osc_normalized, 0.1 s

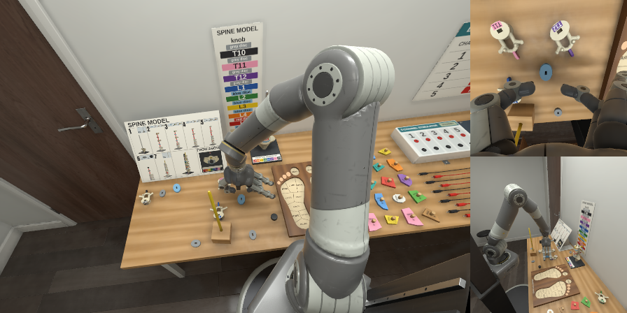R 440 -164 77, -2 -1 -100, -79 -61 2, 44, tips 0 -36 159, 30 122 159, 0 32 159, -30 124 158. Base. Camera 122 156 858, 46 -44 -77, -76 -64 -8

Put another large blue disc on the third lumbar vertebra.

[0.000, -0.001, -0.042, 0.000, 0.000, 0.000, 0.41, 0.000, 0.002, -0.012, 0.000, 0.000, 0.000, 0.000, 0.021, 0.005, 0.000, 0.000, 0.000, 0.000, 0.000, 0.000]
